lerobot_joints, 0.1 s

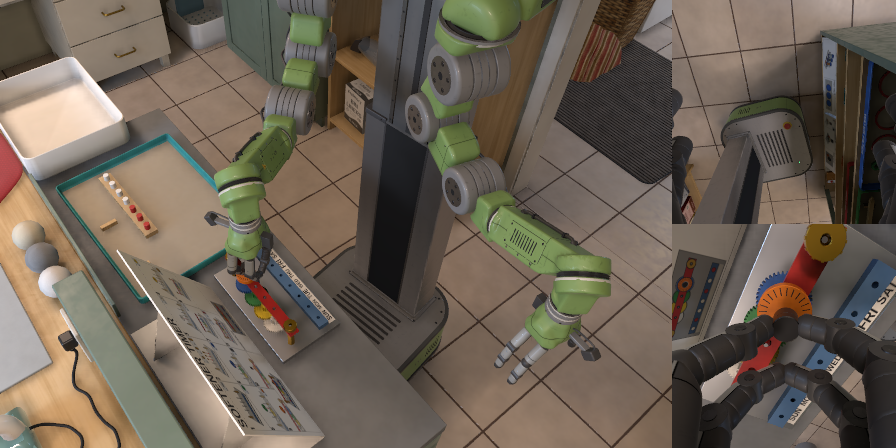R joints -29 -5 71 44 124 143 -48, 478 23 111, -1 0 -100, -94 -34 1, 11, tips 18 -12 146, 18 15 146, -18 5 145, -18 -5 145. L joints 65 -23 84 53 118 151 -144, 246 555 125, 0 0 -100, 96 -29 0, 126, tips 18 74 147, 18 -74 147, -18 -74 147, -18 74 147. Torso joints 787. Base. Camera 905 618 1135, -48 -42 -77, -68 73 2
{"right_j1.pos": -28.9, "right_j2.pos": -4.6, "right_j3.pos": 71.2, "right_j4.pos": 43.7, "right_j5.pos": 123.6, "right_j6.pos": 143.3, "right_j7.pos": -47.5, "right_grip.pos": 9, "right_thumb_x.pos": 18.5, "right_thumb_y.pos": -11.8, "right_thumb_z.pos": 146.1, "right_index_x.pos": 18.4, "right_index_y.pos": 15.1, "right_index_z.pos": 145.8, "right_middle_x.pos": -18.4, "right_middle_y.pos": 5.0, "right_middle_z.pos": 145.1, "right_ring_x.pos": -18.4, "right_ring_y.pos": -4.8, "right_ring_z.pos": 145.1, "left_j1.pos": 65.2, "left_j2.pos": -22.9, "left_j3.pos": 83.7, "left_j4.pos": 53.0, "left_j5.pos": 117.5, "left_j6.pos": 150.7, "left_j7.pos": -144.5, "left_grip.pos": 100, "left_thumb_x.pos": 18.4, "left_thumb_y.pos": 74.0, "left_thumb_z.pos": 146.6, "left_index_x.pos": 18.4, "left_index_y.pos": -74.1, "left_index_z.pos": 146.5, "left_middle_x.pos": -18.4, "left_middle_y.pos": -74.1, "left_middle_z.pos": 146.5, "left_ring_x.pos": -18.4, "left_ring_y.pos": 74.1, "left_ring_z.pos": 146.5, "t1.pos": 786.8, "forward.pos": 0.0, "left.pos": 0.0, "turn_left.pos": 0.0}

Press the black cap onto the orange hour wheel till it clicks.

{"right_j1.pos": -28.9, "right_j2.pos": -4.3, "right_j3.pos": 70.1, "right_j4.pos": 44.1, "right_j5.pos": 124.2, "right_j6.pos": 142.4, "right_j7.pos": -46.9, "right_grip.pos": 0, "right_thumb_x.pos": 18.4, "right_thumb_y.pos": 9.7, "right_thumb_z.pos": 135.1, "right_index_x.pos": 18.4, "right_index_y.pos": -16.0, "right_index_z.pos": 129.4, "right_middle_x.pos": -18.4, "right_middle_y.pos": -22.4, "right_middle_z.pos": 127.6, "right_ring_x.pos": -18.4, "right_ring_y.pos": 22.6, "right_ring_z.pos": 127.6, "left_j1.pos": 65.2, "left_j2.pos": -22.9, "left_j3.pos": 83.7, "left_j4.pos": 53.0, "left_j5.pos": 117.5, "left_j6.pos": 150.7, "left_j7.pos": -144.5, "left_grip.pos": 100, "left_thumb_x.pos": 18.4, "left_thumb_y.pos": 74.0, "left_thumb_z.pos": 146.6, "left_index_x.pos": 18.4, "left_index_y.pos": -74.1, "left_index_z.pos": 146.5, "left_middle_x.pos": -18.4, "left_middle_y.pos": -74.1, "left_middle_z.pos": 146.5, "left_ring_x.pos": -18.4, "left_ring_y.pos": 74.1, "left_ring_z.pos": 146.5, "t1.pos": 786.8, "forward.pos": 0.0, "left.pos": 0.0, "turn_left.pos": 0.0}
